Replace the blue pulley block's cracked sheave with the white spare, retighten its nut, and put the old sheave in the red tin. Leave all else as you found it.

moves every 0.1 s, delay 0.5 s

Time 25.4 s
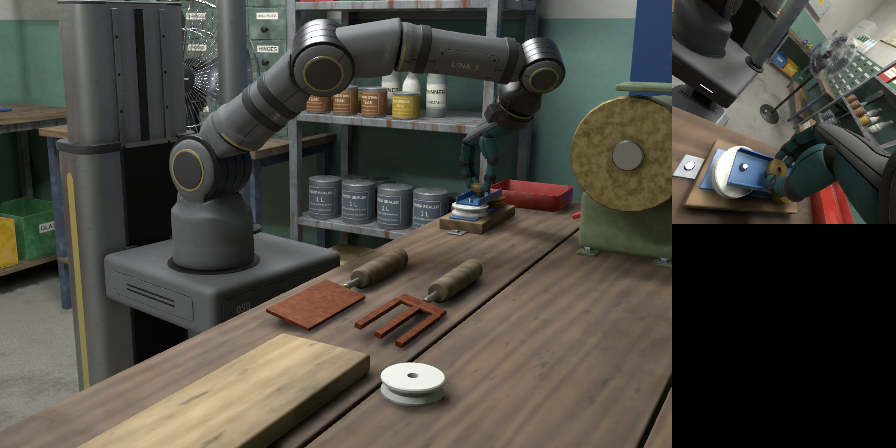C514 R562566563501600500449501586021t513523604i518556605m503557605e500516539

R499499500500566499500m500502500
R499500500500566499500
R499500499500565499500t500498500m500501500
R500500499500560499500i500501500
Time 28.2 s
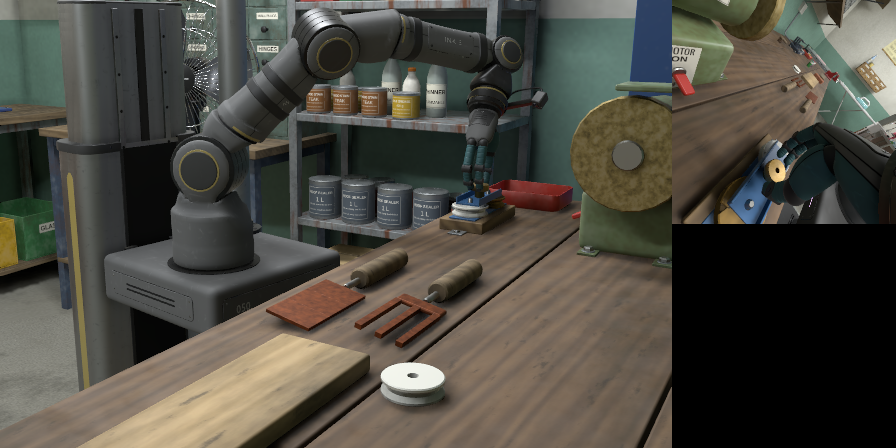C514 R562565564500600501453501412034t512516604i518563605m503563605e500511557

R500500500500478500500t501509498i499496499m500499499e485487503
R500500500500457500500t502515495i499492497m501496498
R499499500500442500500t501513496
R499499500499436500500t500508498i500493499
R499499500499435500500t500510498i500493499
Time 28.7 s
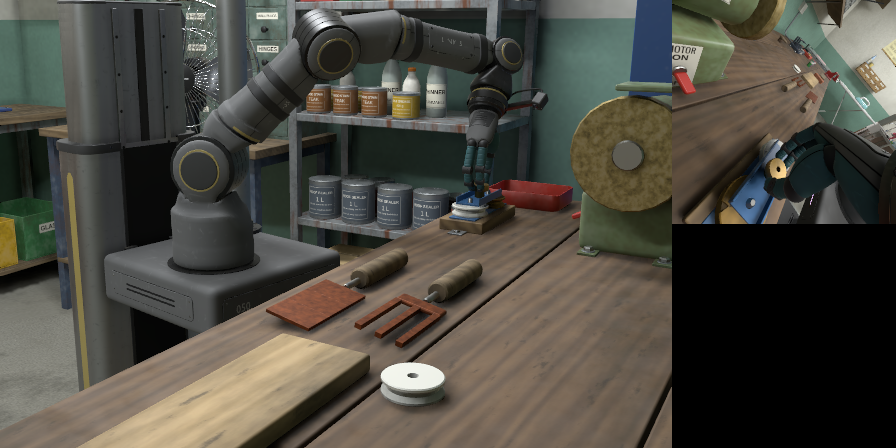C514 R562565564500600501453501412024t512522604i518558605m503558605e500511557

R498499500500435500500t500512497i500492498m500495499
R498499500500435500500t501514496i500491498
R498499500500436500500
R498500500500441500500t500514496
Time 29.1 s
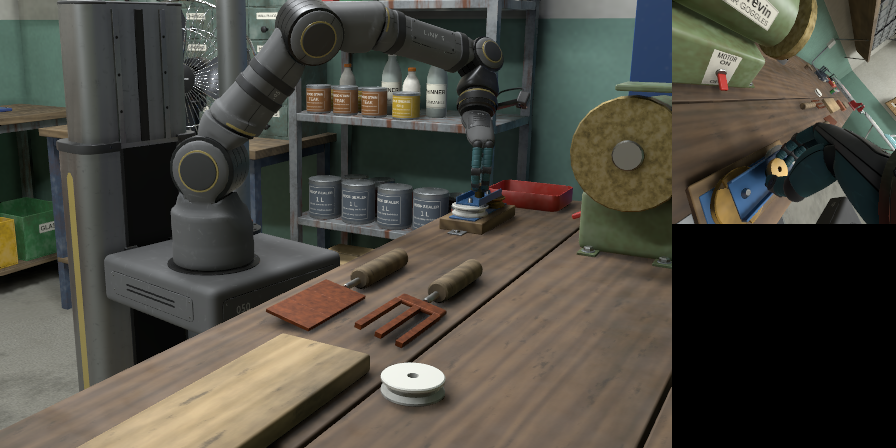C514 R563566564500600501492501400021t513524604i517557604m504558605e492505557

R499500500500447500500t500513496i499490497m500494498
R500499499500455499500
R500499499501461499500
R500499498501464499500
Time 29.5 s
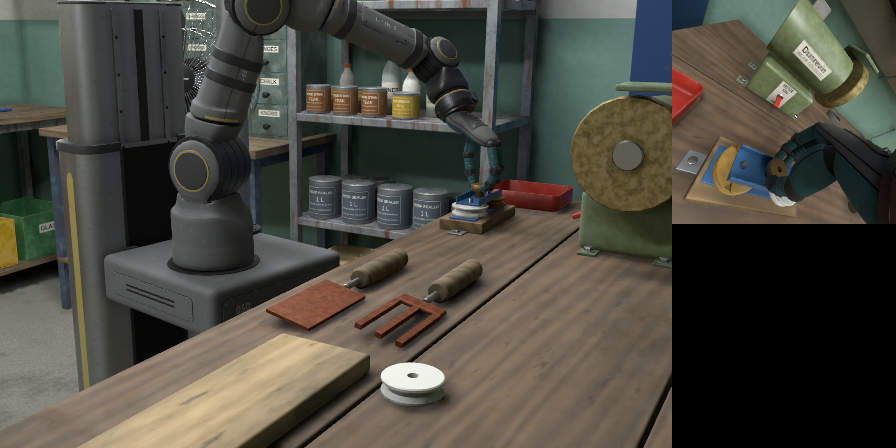C514 R562566564499600500565501424021t513524604i518557605m503558605e472495558

R500499499501464500500
R500499499501459500500
R500499499501453501500
R500499499502446501500
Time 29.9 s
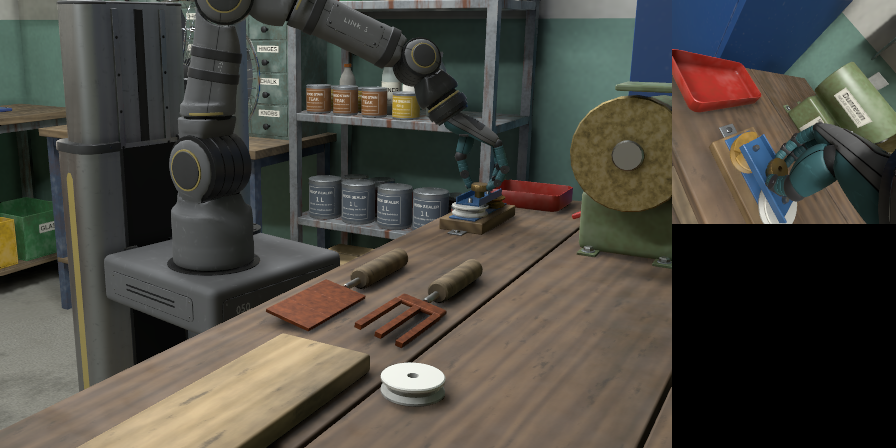C514 R562566564499600499598501480021t513525604i518558605m503558605e462493562

R500499499502440500500
R500499499502436500500
R500499499501434500500e546524458
R500499499501434500500
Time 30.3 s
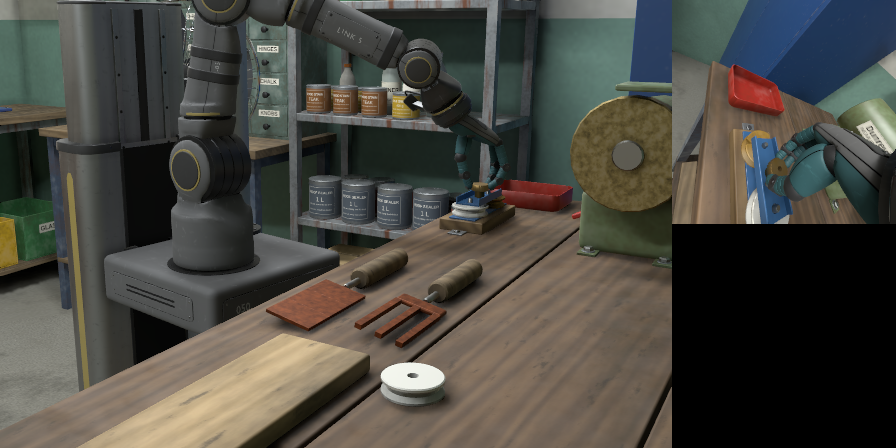C514 R561566564500600498597500524021t513525604i518558605m503558605e463493560

R501499498501434500500
R501499498501435500500
R501499499500438501500t499514496i500492498m501496499
R500499499500457501500
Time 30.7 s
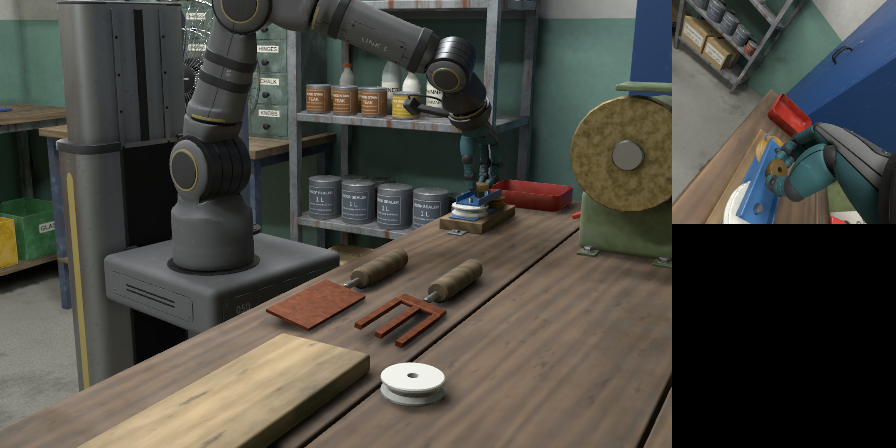C514 R561565564500600499559501580021t513524604i517557605m503557605e474496550

hold
R499499500500493500500
Rt499511497i500493498
Rt499509498i500495499m500497499
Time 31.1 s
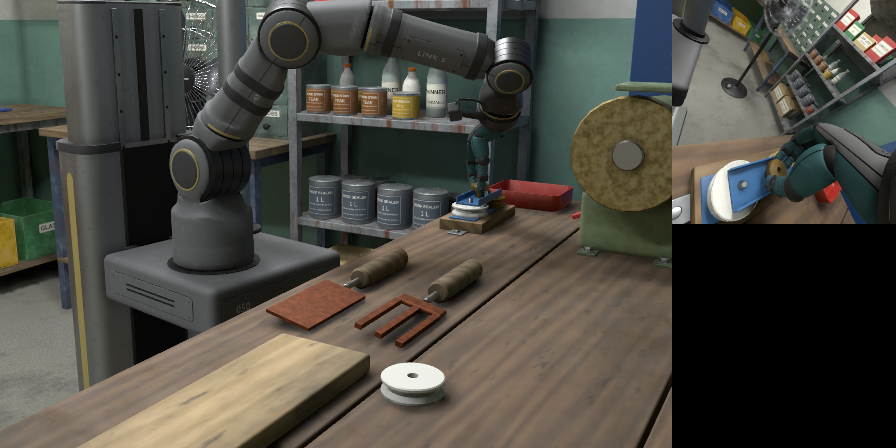C514 R562565563501600500484500599021t513523604i518556605m503557605e491508539

Rt499507498i500496499
Rt500503500i500499500m500499500
R500498500500503500500t500500499i500501500m500501500
R500498500500521500500t500499500m500502500
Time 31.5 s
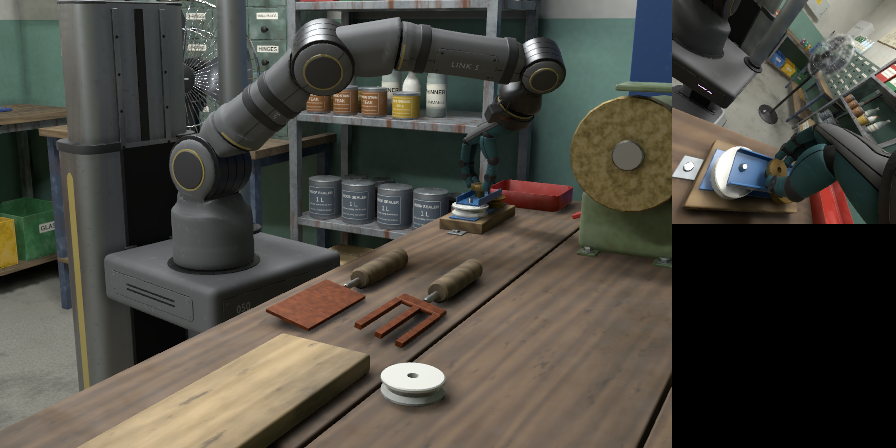C514 R562565563500600501449500586021t512523604i518556605m504557605e500515539

R499498500500543500500t500499500i500502500m500502500
R498498500500558500500t500498500i500503500m500503500
R498498500500564500500t500497500i500504500m500503500
R499499500500566500500i500502500
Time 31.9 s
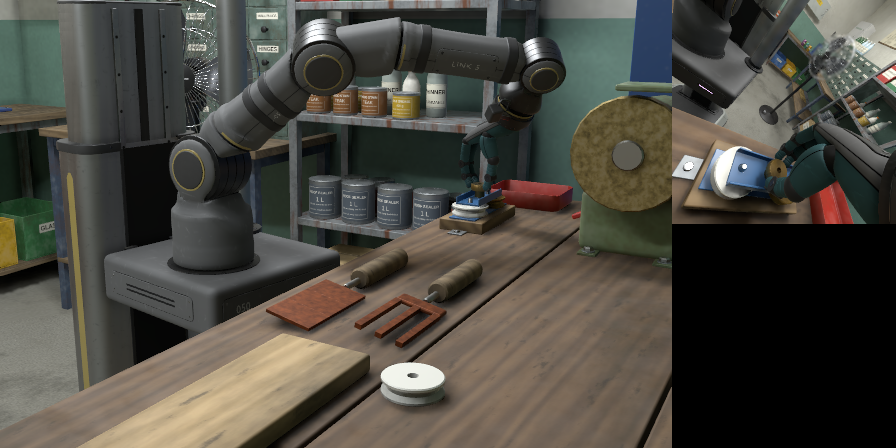C514 R562565563500600501448500586023t512522604i518557605m504558605e500515539

R500500500500566500500t500498500
R500500499500566499500i499501500m500501500
R500500499500565499500
R499499499500561499500t501499500
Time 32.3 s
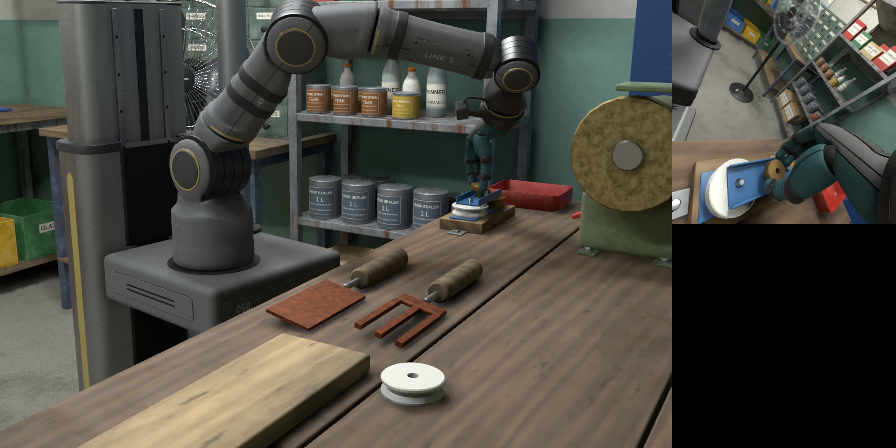C514 R562565564500600500495500600028t512519604i518560605m504561605e491508539

R500499500500555499500
R501498500500547499500
R501498500500540499500
R501499500500537499500
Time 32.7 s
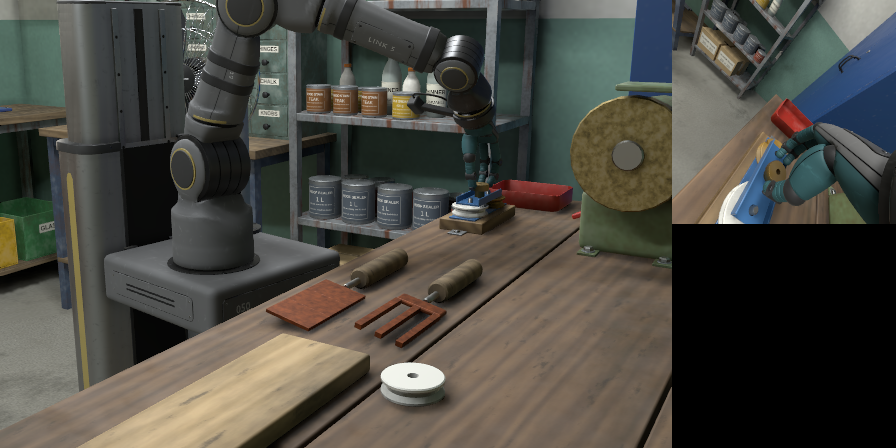C514 R562565564499600499568501573032t512517604i518562605m504562605e474496549

R500500500500536499500
R501500500500539500500
R501499500500544500500
R502498499500552499500
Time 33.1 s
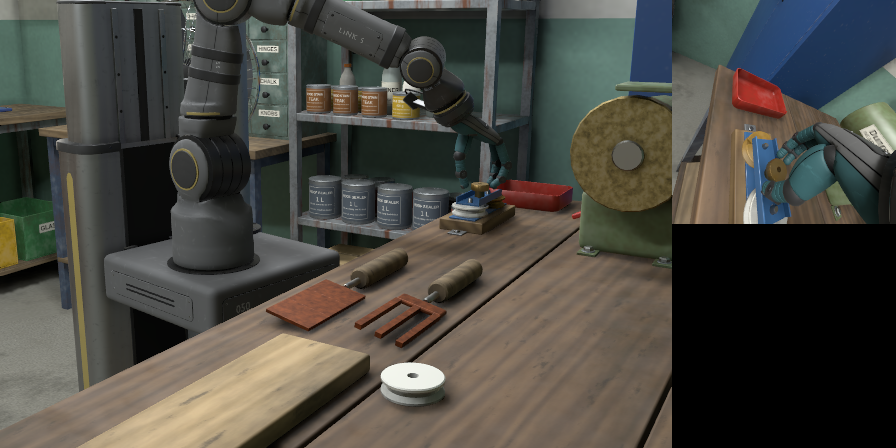C514 R561565564499600500598501518033t513517604i518562605m504563605e463493560

R502498498499559498500
R502498497499564498500
R502498497499566499500
R501499497499567500500
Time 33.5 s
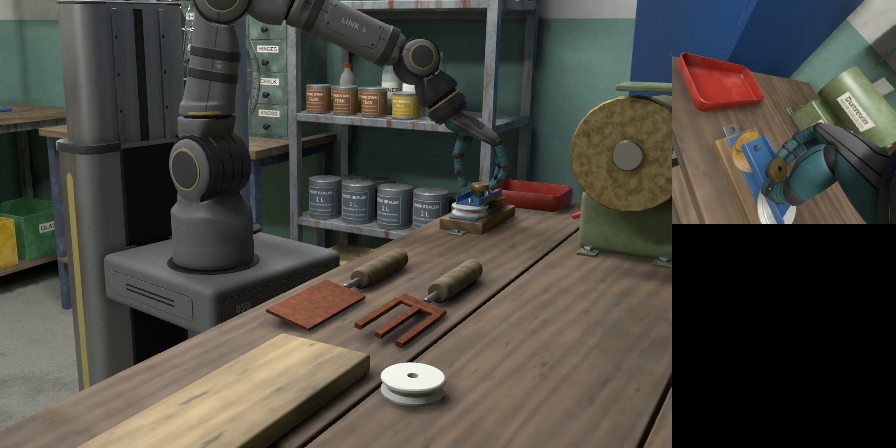C514 R561565564498600500596502473033t513516604i518562605m504563605e462493562

R500500498499567501500
R500501498499566501500
R499502498499562501500
R498502499499544501500
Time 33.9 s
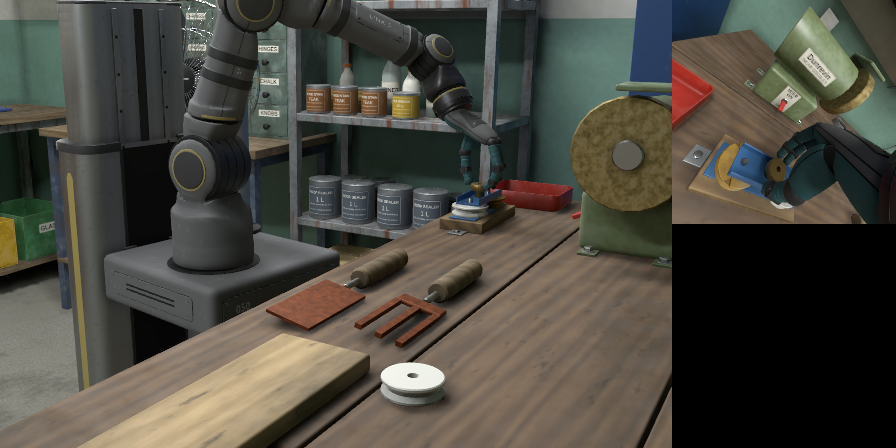C514 R562565564500600501557501418033t513516604i518562605m504563605e472495557

R498501499500523501500
hold
hold
hold
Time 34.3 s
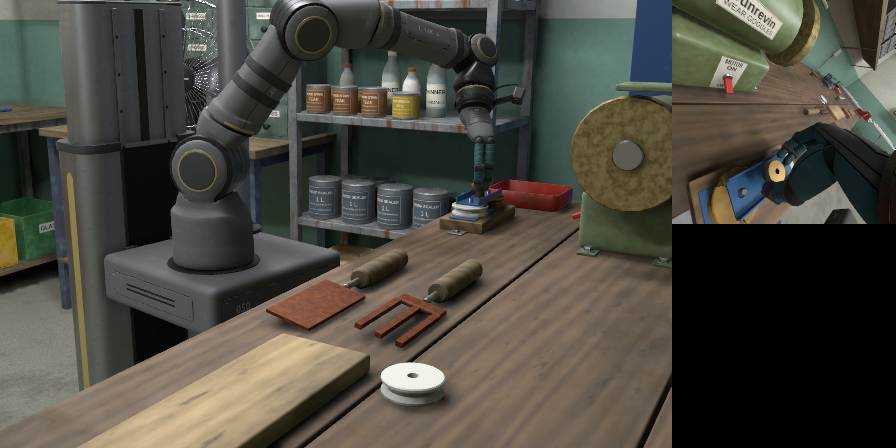C514 R563564564501600500472501404033t513516604i518562605m504563605e496507558

R500501499t500503500i500498500m500497500
R500502499t500508500i500492500m500492500
R500502499t500501500i500498500m500499500
R499501499500496500500t500506499i500496499m500498499
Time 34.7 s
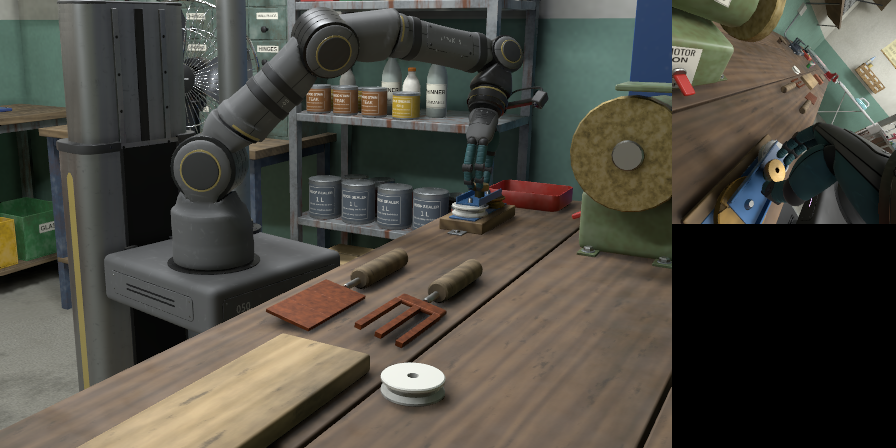C514 R562565564500600500453500412033t513516604i518562605m504563605e500511559

R499500500500478500500t501511497i500494498m500497498
R499499500500457500500t501513497i500492498m500496499e471477492
R499499500500442500500t500509498i500495499m500498500
R499499500500436500500t500509498i500493499m500497500
R499499500500435500500t500511497
